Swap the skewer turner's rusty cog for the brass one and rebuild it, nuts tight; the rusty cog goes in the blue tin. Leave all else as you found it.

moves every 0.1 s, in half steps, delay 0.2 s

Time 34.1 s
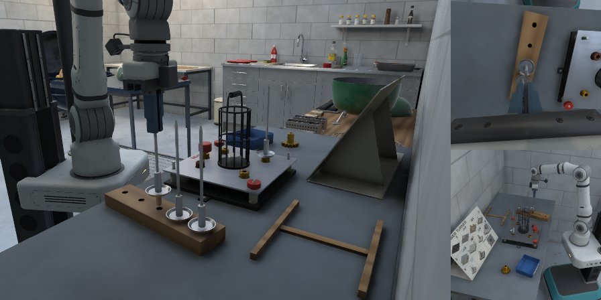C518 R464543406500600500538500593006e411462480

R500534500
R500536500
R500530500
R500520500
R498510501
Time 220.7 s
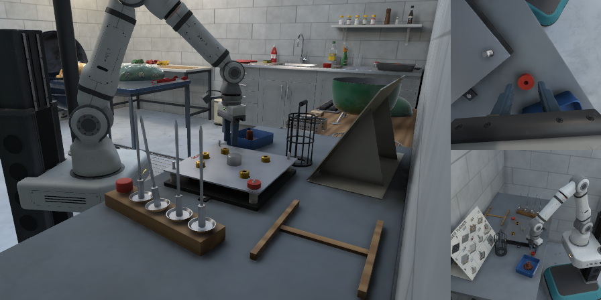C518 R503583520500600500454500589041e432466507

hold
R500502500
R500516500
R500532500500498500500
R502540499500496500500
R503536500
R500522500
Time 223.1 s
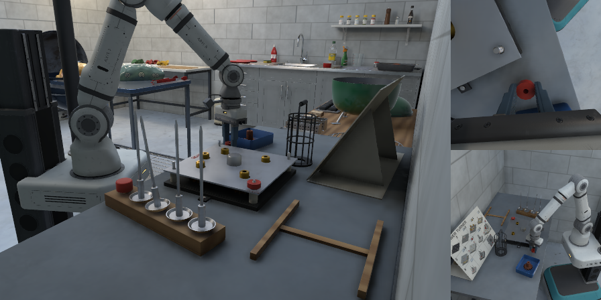C518 R502582517500600500425500566029e430465506

R482440464500408500500
R483450468500408500500
R485460471500408500500
R486468473498410501500
R485474471500412500500
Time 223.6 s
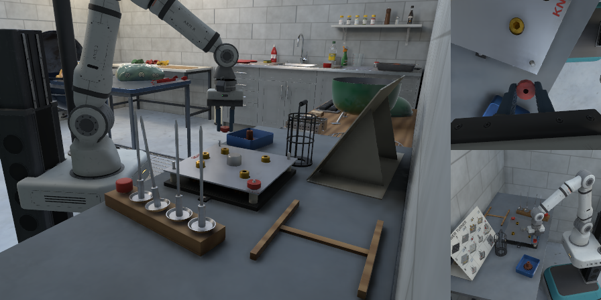C518 R498567509500600500402500482029e418462502

R484490474500420500500
R487508478500428500500
R492526486500424500500
R496534491500420500500
R499532496500434500500
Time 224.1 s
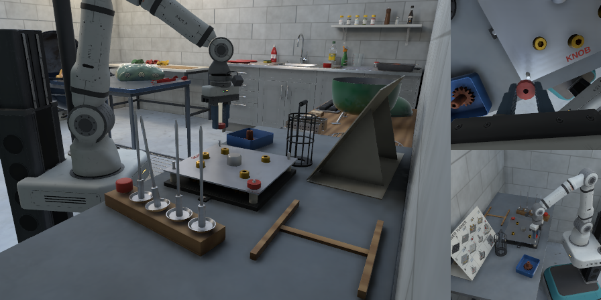C518 R494567503500600500432500427029e414461501

R499522498500454500500
R500512500500474500500
R500506500499488498500
hold
R500500500500500500500
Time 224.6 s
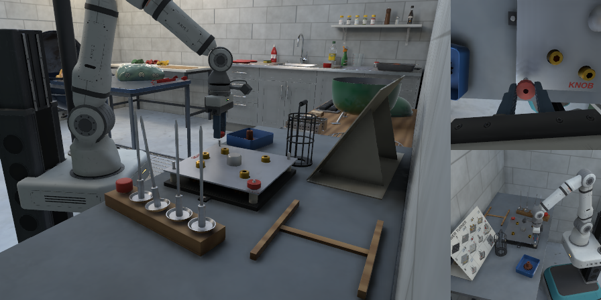C518 R494573503500600500464500407029e417461501

R500498500
hold
hold
R500502500
R498506501
R497510500
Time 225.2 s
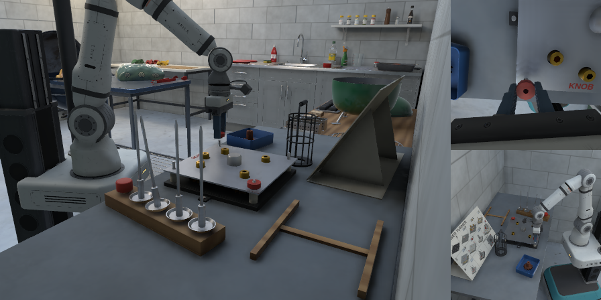C518 R494573503500600500464500407029e417461501

R497512500
R500512500
R500512500
R500512500
R500512500
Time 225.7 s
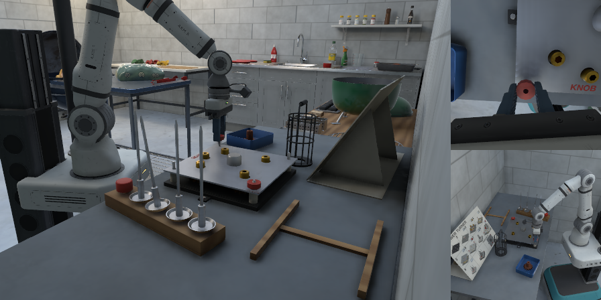C518 R494576503500600500464500407029e419462501

R500510500
R500510500
R500508500
hold
hold
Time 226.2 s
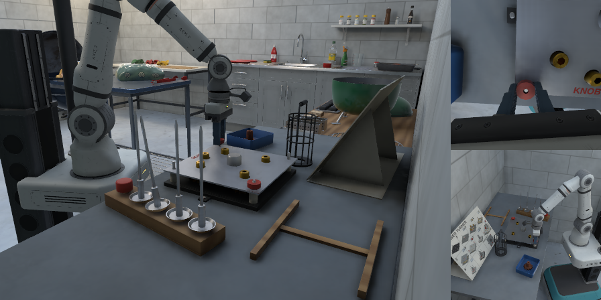C518 R494578503500600500464500407029e421462501

R500502500500532500500
R500504500500568500500
R500504500500598500500
R500504500500614500500
R500504500500624500500
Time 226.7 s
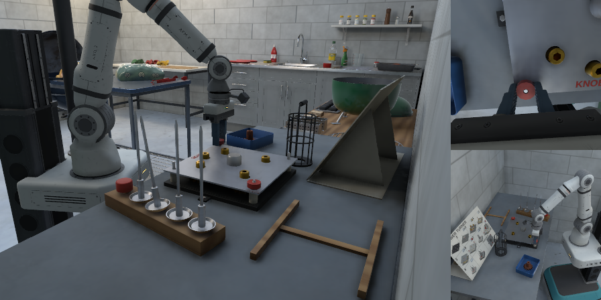C518 R494578503500600500430500429029e421462501

R500504500500626500500
R500504500500626500500
R500504500500626500500
R500504500500626500500
R500504500500626500500
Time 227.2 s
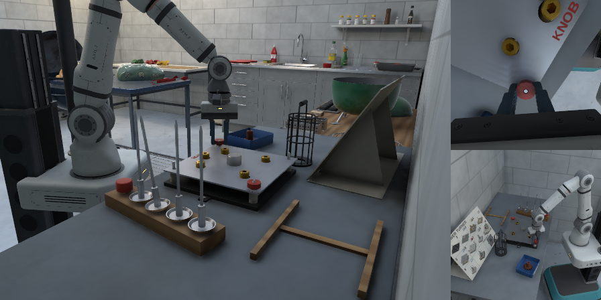C518 R494578503500600500402500520029e421462501

R500504500500626500500
R500504500500626500500
R500504500500626500500
R500504500500626500500
R500504500500626500500
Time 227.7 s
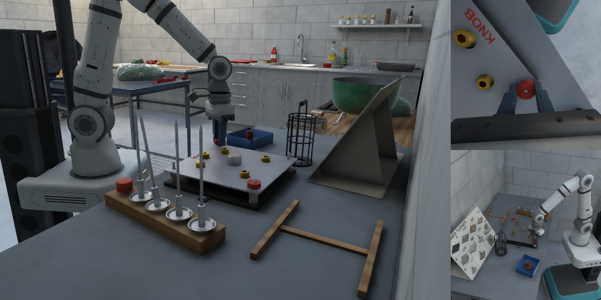C518 R494579503500600500486500599029e421462501

R500504500500628500500
R498504501500628500500
R498504501500626500500
R498504501500626500500
R498504501500626500500
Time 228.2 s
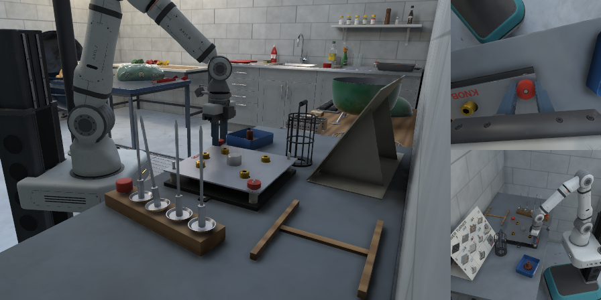C518 R494579503500600500583500556029e421462501

R501504502500626500500
R501504502500626500500
R501504502500626500500
R501504502500624500500
R501502502500610500500
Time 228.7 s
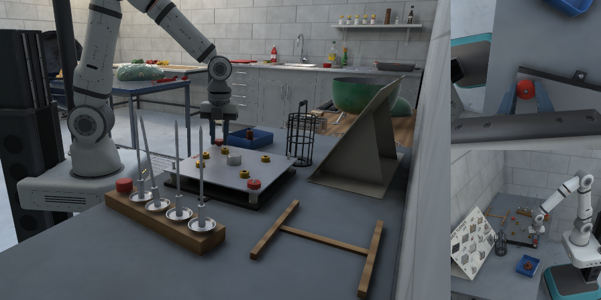C518 R494579503500600500587500450029e421462501

R501500502500588500500
R501500502500552500500
R501500502500520500510
hold
hold
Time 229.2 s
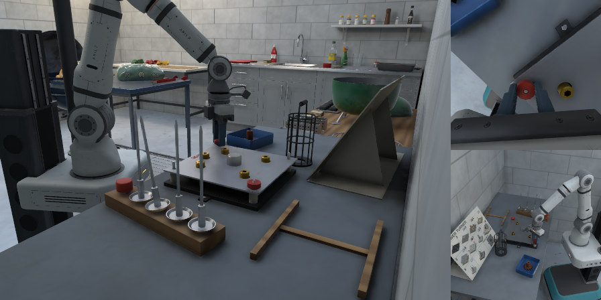C518 R494579503500600500541500409029e421462501

hold
hold
hold
R500500500500468500500
R500500500500432500500
R500500500500402500500
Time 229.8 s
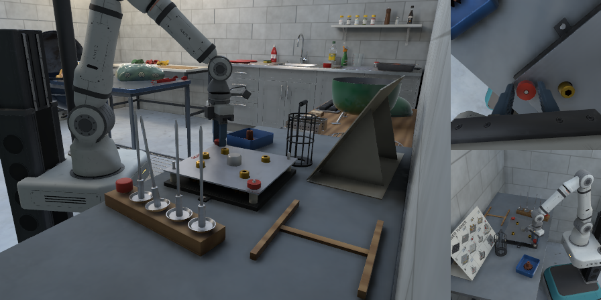C518 R494579503500600500542500409039e421462501

R500500500500386500500
R499500498500378500500
R500500500500376500500
R500500500500376500500
R500500500501376502500
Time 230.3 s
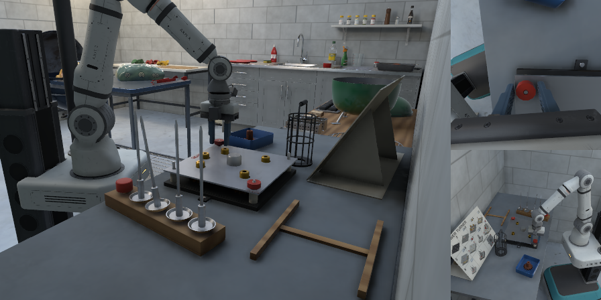C518 R494579503500600500598500481039e421462501

R500500500501374502500
R500498500500374500500
R500498500500376500500
R500500500500376500500
R500500500500376500500
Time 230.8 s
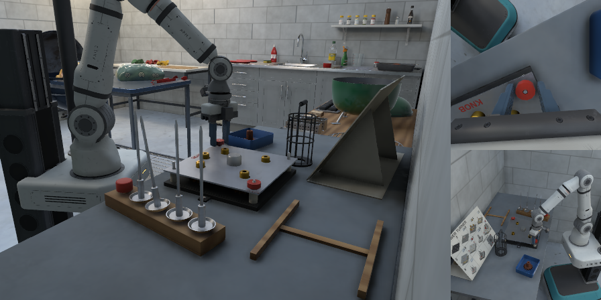C518 R494579503500600500551500586039e421462501

R500500500500374500500
R500500500500374500500
R500500500500376500500
R500500500500376500500
R497498500500374500500
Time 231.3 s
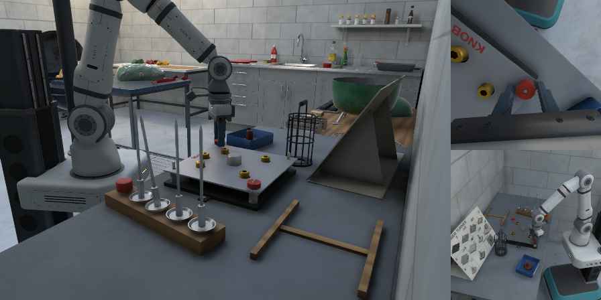C518 R494579503500600500445500584039e421462501

R500500500500374500500
R500500500500376500500
R500500500500376500500
R500500500500376500500
R500500500500376500500
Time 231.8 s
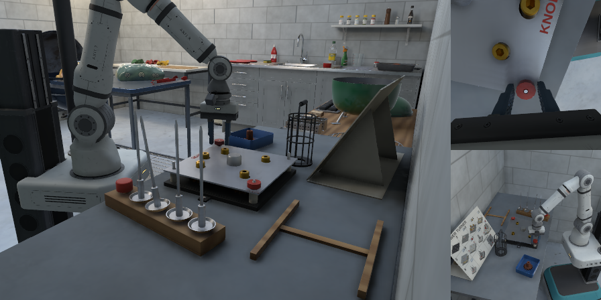C518 R494579503500600500400500498039e421462501

R500500500500378500500
R500500500500392500500
R500498500500414500500
R500500500500448500500
R500500500500480500461
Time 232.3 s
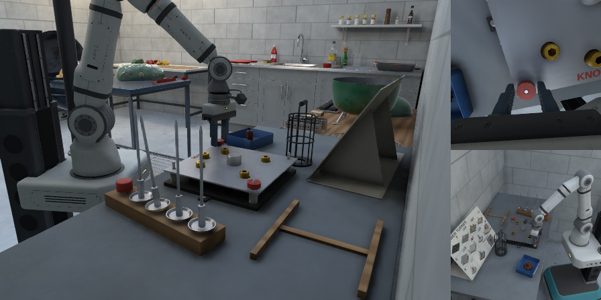C518 R494579503500600500450500413039e421462501

hold
hold
hold
hold
hold
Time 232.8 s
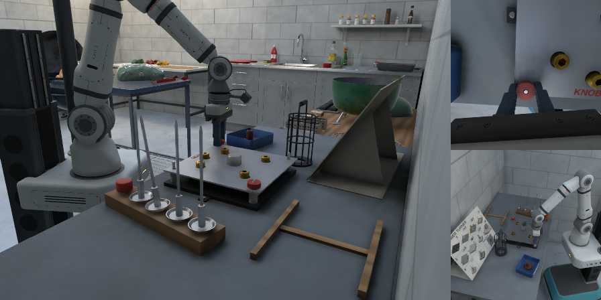C518 R494579503500600499464499407029e421462501

R500498500500532500500
R500500500500568500500
R500500500500598500500
R500500500500614500500
R500500500500622500500
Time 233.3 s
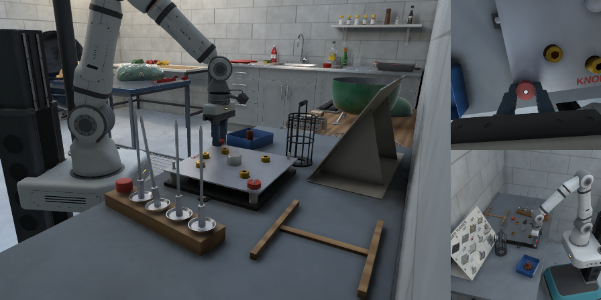C518 R494579503500600500430500429029e421462501

R500500500500626500500
R500500500500626500500
R500500500500624500500
R500500500500624500500
R500500500500626500500
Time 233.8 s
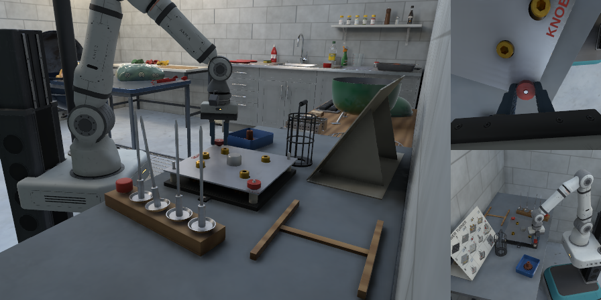C518 R494579503500600500405500531029e421462501

R500500500500626500500
R500500500500624500500
R500500500498624501500
R500500500498626501500
R500500500500626500500
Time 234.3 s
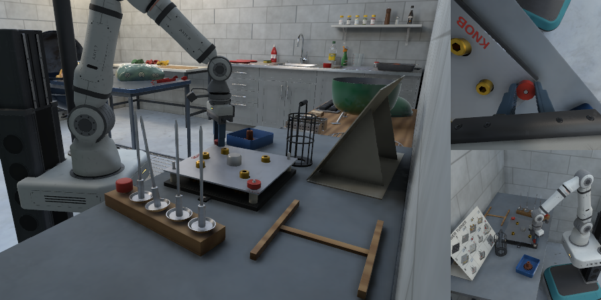C518 R494579503500600500486500599029e421462501

R500500500500624500500
R500500500498624501500
R500500500500626500500
R500500500500626500500
R500500500500626500500
